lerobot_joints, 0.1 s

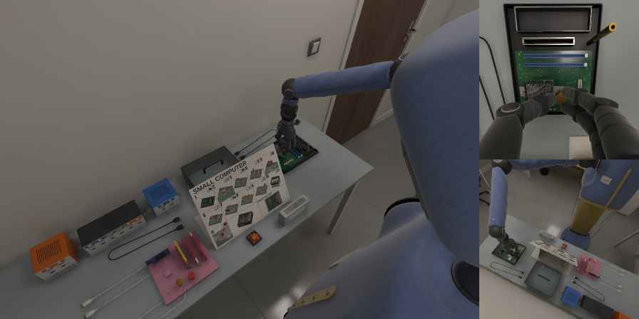R joints 81 61 -107 84 -65 -2 -58, 734 -593 79, 0 0 -100, -99 15 0, 8, tips 0 -17 176, 15 14 178, -15 14 177. Torso joints 855. Base. Camera 135 196 1065, 52 -42 -74, -65 -76 -3
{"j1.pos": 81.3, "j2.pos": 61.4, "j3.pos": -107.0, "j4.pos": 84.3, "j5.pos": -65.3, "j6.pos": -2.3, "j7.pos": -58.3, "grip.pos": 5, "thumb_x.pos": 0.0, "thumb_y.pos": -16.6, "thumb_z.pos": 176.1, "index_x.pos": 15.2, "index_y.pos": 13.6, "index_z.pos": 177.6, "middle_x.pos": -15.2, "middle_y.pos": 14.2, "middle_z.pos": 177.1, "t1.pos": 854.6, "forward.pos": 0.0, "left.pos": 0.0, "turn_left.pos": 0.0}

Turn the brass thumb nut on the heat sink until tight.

{"j1.pos": 79.6, "j2.pos": 61.7, "j3.pos": -104.1, "j4.pos": 84.2, "j5.pos": -66.5, "j6.pos": -3.0, "j7.pos": -35.0, "grip.pos": 0, "thumb_x.pos": 0.0, "thumb_y.pos": -9.8, "thumb_z.pos": 173.4, "index_x.pos": 15.2, "index_y.pos": 9.6, "index_z.pos": 176.2, "middle_x.pos": -15.2, "middle_y.pos": 11.2, "middle_z.pos": 176.1, "t1.pos": 853.8, "forward.pos": 0.0, "left.pos": 0.0, "turn_left.pos": 0.0}
